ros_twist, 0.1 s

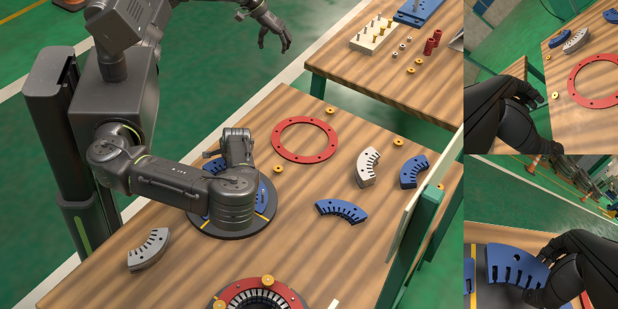R 319 20 80, 0 0 -100, -18 98 0, 39, tips 12 13 104, 18 65 105, 4 65 105, -10 63 102, -23 61 92. L 454 359 238, 1 0 -100, -95 30 0, 58, tips 12 -4 105, 18 -75 105, 3 -75 105, -11 -75 102, -23 -76 91. Base. Camera 367 -995 1172, -2 69 -72, 100 2 -1

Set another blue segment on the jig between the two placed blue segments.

right_twist: {linear: {x: 0.002, y: 0.000, z: -0.023}, angular: {x: 0.00, y: 0.00, z: 0.00}}
right_gripper: {position: 0.024}
right_thumb: {thumb_x: 0.000, thumb_y: 0.000, thumb_z: 0.000}
right_index: {index_x: 0.000, index_y: 0.000, index_z: 0.000}
right_middle: {middle_x: 0.000, middle_y: 0.000, middle_z: 0.000}
right_ring: {ring_x: 0.000, ring_y: 0.000, ring_z: 0.000}
right_little: {little_x: 0.000, little_y: 0.000, little_z: 0.000}
left_twist: {linear: {x: 0.000, y: 0.000, z: 0.000}, angular: {x: 0.00, y: 0.00, z: 0.00}}
left_gripper: {position: 0.058}
left_thumb: {thumb_x: 0.000, thumb_y: 0.000, thumb_z: 0.000}
left_index: {index_x: 0.000, index_y: 0.000, index_z: 0.000}
left_middle: {middle_x: 0.000, middle_y: 0.000, middle_z: 0.000}
left_ring: {ring_x: 0.000, ring_y: 0.000, ring_z: 0.000}
left_little: {little_x: 0.000, little_y: 0.000, little_z: 0.000}
cmd_vel: {linear: {x: 0.000, y: 0.000}, angular: {z: 0.00}}
